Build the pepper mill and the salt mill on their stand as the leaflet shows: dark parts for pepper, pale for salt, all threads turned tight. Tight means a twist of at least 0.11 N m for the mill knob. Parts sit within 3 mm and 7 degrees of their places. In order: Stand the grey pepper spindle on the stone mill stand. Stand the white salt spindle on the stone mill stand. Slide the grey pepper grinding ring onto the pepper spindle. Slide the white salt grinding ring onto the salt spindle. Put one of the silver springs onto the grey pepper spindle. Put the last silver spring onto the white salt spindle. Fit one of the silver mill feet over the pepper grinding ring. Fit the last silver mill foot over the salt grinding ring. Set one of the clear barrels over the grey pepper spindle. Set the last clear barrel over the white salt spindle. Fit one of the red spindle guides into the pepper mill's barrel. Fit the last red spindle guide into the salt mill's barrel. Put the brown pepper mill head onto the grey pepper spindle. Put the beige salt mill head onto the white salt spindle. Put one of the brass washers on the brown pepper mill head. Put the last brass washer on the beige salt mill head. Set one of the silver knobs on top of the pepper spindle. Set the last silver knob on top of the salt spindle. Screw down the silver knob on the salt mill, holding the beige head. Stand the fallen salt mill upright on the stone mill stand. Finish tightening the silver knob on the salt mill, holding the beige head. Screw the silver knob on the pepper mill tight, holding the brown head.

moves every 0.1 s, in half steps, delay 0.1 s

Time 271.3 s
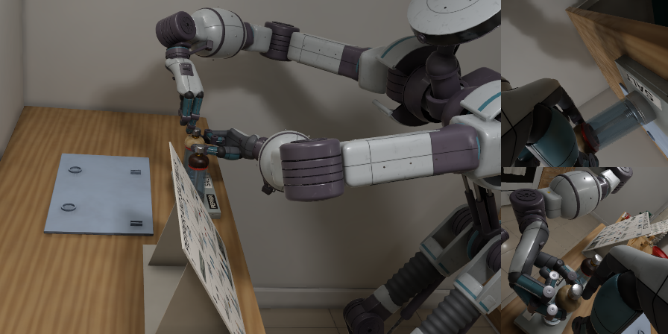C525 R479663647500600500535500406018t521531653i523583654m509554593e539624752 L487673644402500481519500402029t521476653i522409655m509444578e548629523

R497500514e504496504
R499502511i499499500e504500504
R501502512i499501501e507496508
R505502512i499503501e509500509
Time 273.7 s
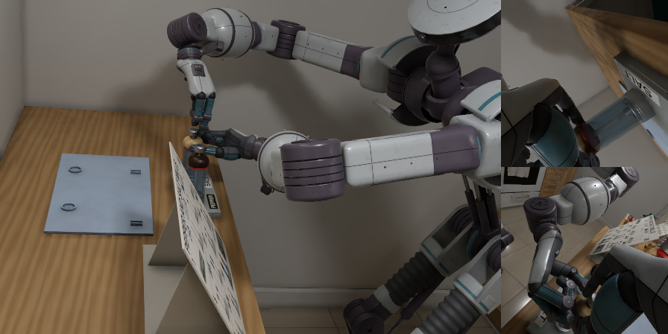C525 R486663649500600500535500406020t521531653i522589656m509554593e544623757 L486673643402500480520500402029t522476654i522410655m509444578e548629522

R495500488i499500499
R491498491i499499500
R489498490i500498500
R489498490i500496500
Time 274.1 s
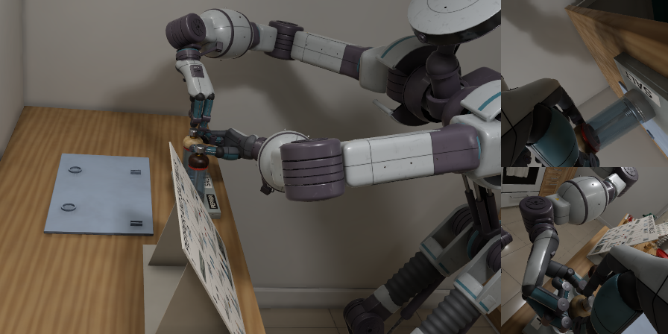C525 R486663647500600500535500406021t521531653i522591655m509554593e543623755 L486673644402500480520500402029t522476654i522409655m509444578e548629522

R489500490i500495499
R489500490i500494499
R492500489
R495498488i500494500
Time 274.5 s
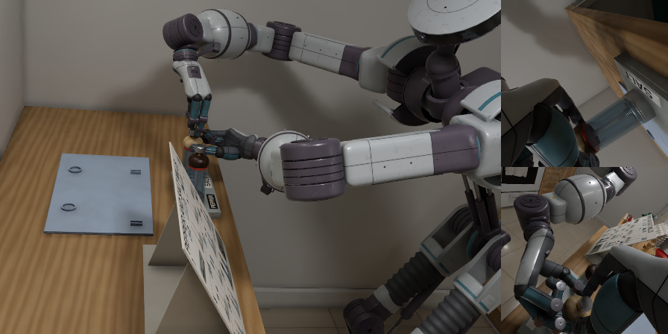C525 R484663645500600500535500406020t521531653i522589655m509554593e541624753 L486673644402500480520500402029t522476654i522409655m509444578e548629523

R496498489i500494500e494492495
R498498490
hold
hold
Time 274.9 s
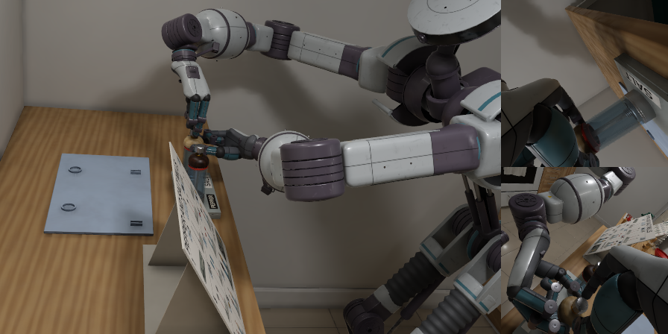C525 R483663643500600500535500406018t521531653i523583655m509554593e539623752 L487673644402500480520500402029t522476654i522409655m509444578e548629523

hold
Ri499499499
R502502505i499500499
R502502510
R503500513i499501500
R499500511
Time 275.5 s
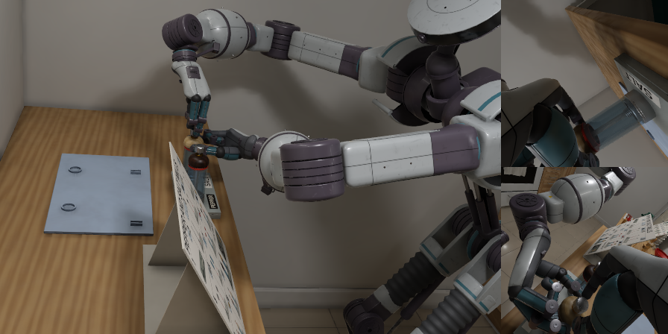C525 R484663643500600500535500406018t521531653i523585654m509554593e540623752 L487673644402500480520500402029t522476654i522409655m509444578e548629522

R495500506
R489502504
R486502502i500496499
R486502502i500495499
